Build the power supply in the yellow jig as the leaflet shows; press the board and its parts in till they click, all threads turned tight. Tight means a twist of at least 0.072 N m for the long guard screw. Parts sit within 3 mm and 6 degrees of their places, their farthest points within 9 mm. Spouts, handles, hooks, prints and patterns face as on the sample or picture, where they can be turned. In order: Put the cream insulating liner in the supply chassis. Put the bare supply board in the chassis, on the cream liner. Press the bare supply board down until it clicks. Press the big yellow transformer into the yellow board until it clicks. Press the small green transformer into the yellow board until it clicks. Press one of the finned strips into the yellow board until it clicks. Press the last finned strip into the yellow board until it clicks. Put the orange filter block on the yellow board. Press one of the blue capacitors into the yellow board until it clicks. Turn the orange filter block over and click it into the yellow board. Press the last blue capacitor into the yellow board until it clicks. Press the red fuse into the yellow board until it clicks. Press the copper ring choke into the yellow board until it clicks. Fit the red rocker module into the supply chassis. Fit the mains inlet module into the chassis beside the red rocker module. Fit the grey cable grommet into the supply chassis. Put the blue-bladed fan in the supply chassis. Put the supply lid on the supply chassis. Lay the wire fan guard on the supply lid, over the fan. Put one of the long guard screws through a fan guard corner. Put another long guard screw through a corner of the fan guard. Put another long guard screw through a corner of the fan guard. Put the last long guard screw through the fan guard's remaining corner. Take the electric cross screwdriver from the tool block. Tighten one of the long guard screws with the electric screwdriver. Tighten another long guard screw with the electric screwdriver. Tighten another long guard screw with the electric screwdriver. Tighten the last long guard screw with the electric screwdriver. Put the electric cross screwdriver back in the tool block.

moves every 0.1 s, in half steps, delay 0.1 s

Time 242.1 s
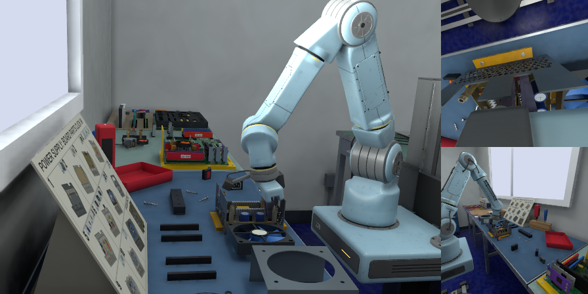C512 R533600501520598503515500401008e567482500

hold
hold
R502510499
R502518499
R503524501
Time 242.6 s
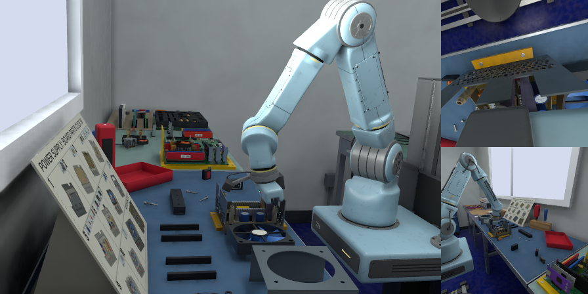C512 R533601501520598503515500401008e566482499

R503528501
R503530501
hold
hold
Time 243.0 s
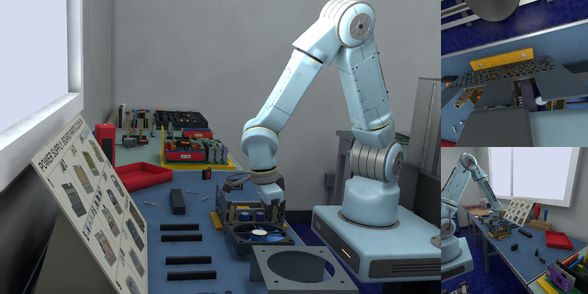C512 R533602501520598502515499401008e566482499

R501512502
R501502502500500500510
R499500503500500500506
hold
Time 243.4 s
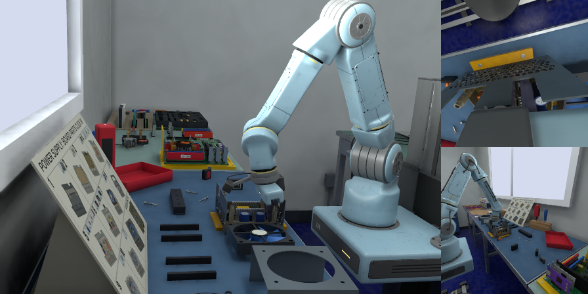C512 R533602501519598502514499401008e566482499

hold
hold
hold
hold
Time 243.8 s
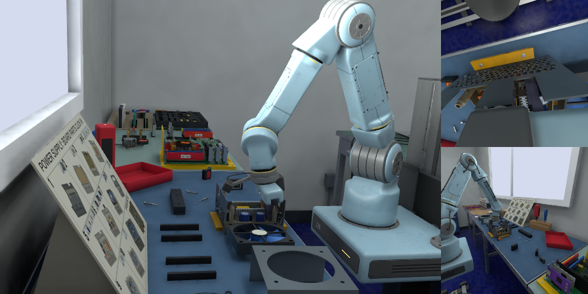C512 R533602501519598502514499401014e566482499

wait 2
R501498502
R499486503
R499470503
R500446500
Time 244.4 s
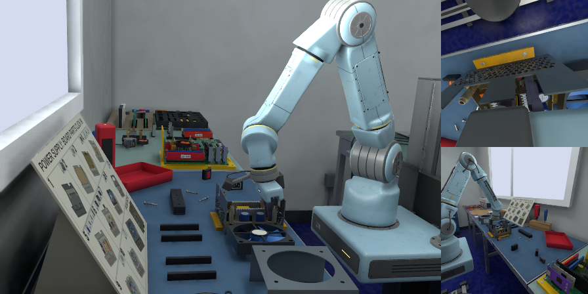C512 R533600502520598502514499401014e567482500

R500430504
R497426526499504494500
R496432551501506488515
R495452576503510483500
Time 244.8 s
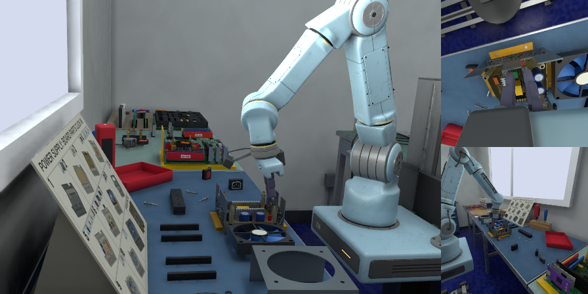C512 R533585505523597501513498401015e575476507

R494474589503512479500
R492488597504512476500
R493496595503512479500
R495516578503510483500
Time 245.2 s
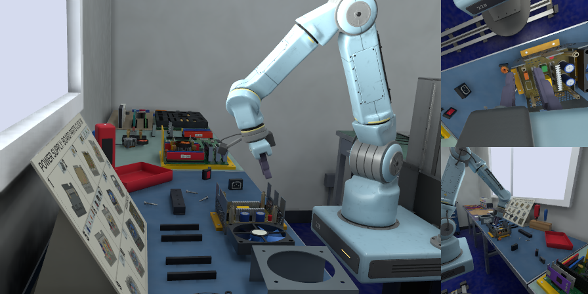C512 R532580524537593500504498400029e572475514

R495536558505506487500
R497548530503504492500
R499548512
R501532502
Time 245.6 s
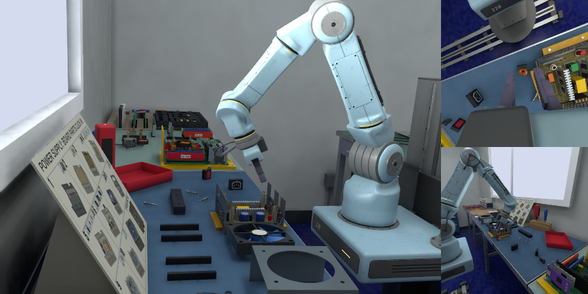C512 R531587535545589499499500400029e560480514

hold
hold
hold
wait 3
R500522500
